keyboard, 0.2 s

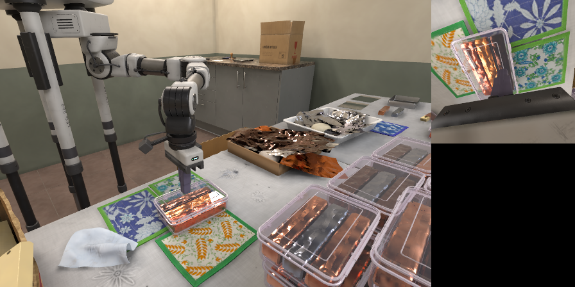R -83 351 525, -1 100 0, -58 -1 81, 0. Camera 1155, -1 40 92, 100 2 0

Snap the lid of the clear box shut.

> f7
